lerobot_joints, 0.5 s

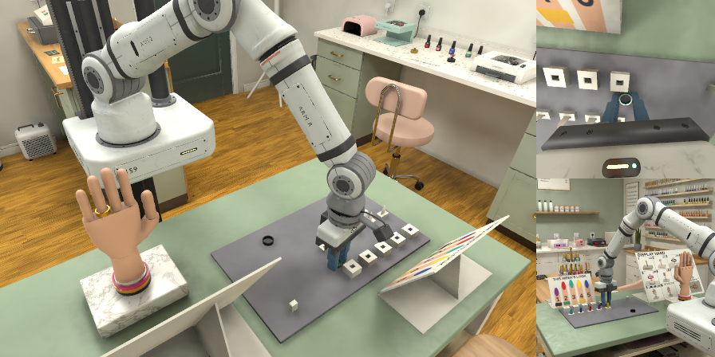R joints -21 55 86 0 39 12, 631 224 881, 0 0 -100, 16 -99 0, 23. Torso joints 601. Base. Camera 975 -214 1478, -66 48 -58, 59 81 0
{"j1.pos": -21.3, "j2.pos": 55.4, "j3.pos": 85.6, "j4.pos": 0.4, "j5.pos": 39.2, "j6.pos": 11.7, "grip.pos": 21, "t1.pos": 601.4, "forward.pos": 0.0, "left.pos": 0.0, "turn_left.pos": 0.0}

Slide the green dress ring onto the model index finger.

{"j1.pos": -21.1, "j2.pos": 52.7, "j3.pos": 86.5, "j4.pos": 0.4, "j5.pos": 40.9, "j6.pos": 11.6, "grip.pos": 0, "t1.pos": 601.4, "forward.pos": 0.0, "left.pos": 0.0, "turn_left.pos": 0.0}
